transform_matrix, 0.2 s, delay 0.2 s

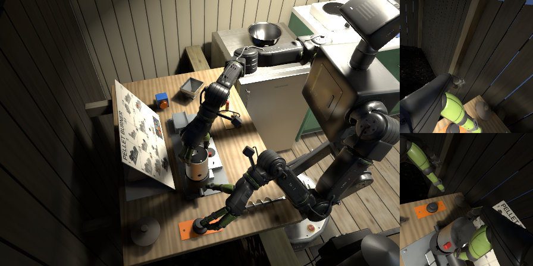R 591 139 216, -1 -1 -100, 81 58 -1, 74, tips 15 4 125, 24 93 125, 6 93 125, -10 43 56, -22 42 51. L 586 333 231, 83 -22 -52, -25 -97 0, 96, tips 15 12 123, 21 -106 124, 4 -106 125, -13 -107 122, -28 -104 102. Base. Camera 651 668 970, -8 -63 -77, -99 14 0
right matrix: -0.584 0.812 -0.009 0.591 0.812 0.584 -0.006 0.139 0.000 -0.011 -1.000 0.216; gripper: 0.074; thumb: 0.015 0.004 0.125; index: 0.024 0.093 0.125; middle: 0.006 0.093 0.125; ring: -0.010 0.043 0.056; little: -0.022 0.042 0.051
left matrix: 0.503 -0.253 0.826 0.586 -0.131 -0.967 -0.217 0.333 0.854 0.001 -0.520 0.231; gripper: 0.096; thumb: 0.015 0.012 0.123; index: 0.021 -0.106 0.124; middle: 0.004 -0.106 0.125; ring: -0.013 -0.107 0.122; little: -0.028 -0.104 0.102
base: 0.000 0.000 0.000

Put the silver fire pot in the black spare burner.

right matrix: -0.581 0.814 -0.007 0.590 0.814 0.581 -0.009 0.138 -0.003 -0.011 -1.000 0.207; gripper: 0.059; thumb: 0.018 0.046 0.117; index: 0.023 0.071 0.125; middle: 0.006 0.071 0.122; ring: -0.010 0.042 0.056; little: -0.021 0.042 0.051
left matrix: 0.503 -0.253 0.826 0.586 -0.132 -0.967 -0.216 0.332 0.854 0.000 -0.520 0.231
